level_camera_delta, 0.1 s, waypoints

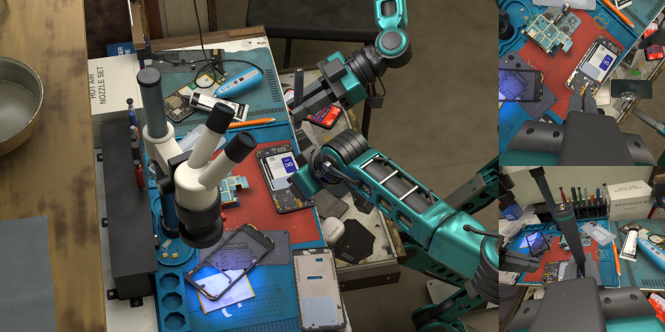R 64 1074 1018, -85 43 -31, -34 0 94, 15. L 66 1125 872, -30 88 37, 77 -1 64, 7. Camera 1192, -2 77 63, 100 2 0

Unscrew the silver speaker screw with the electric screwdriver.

R532508488502504492485 L511473501493514489505
